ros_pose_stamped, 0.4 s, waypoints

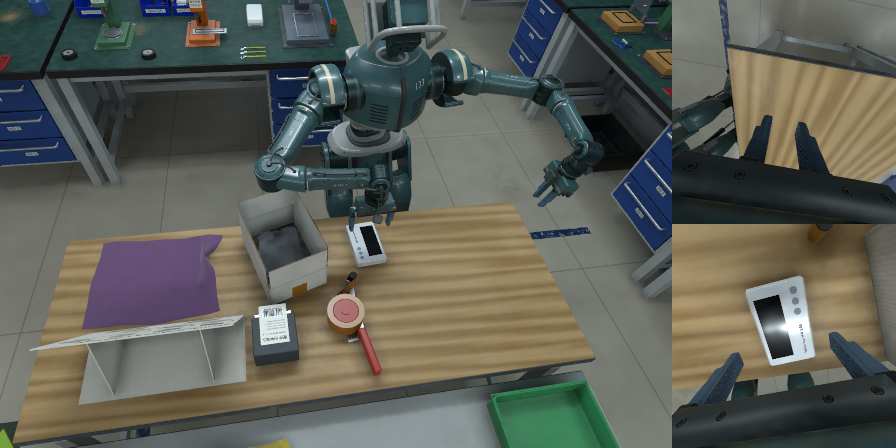R 374 -153 122, -1 -2 -100, -7 -100 2, 110. L 452 399 174, -5 -25 -97, 98 -20 0, 30. Base. Camera 1110 -546 1167, -58 22 -79, 29 96 5
right_pose: {position: {x: 0.3744, y: -0.1529, z: 0.1216}, orientation: {x: 0.999, y: -0.034, z: -0.007, w: 0.008}}
right_gripper: {position: 0.1096}
left_pose: {position: {x: 0.4520, y: 0.3986, z: 0.1737}, orientation: {x: 0.769, y: 0.626, z: -0.101, w: 0.081}}
left_gripper: {position: 0.0303}
base: {forward: 0.0000, left: 0.0000, turn_left: 0.000}

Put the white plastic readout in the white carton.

right_pose: {position: {x: 0.3743, y: -0.1558, z: 0.0201}, orientation: {x: 0.999, y: -0.034, z: -0.008, w: 0.008}}
left_pose: {position: {x: 0.4520, y: 0.3985, z: 0.1738}, orientation: {x: 0.769, y: 0.626, z: -0.101, w: 0.081}}
base: {forward: -0.0001, left: -0.0001, turn_left: 0.000}
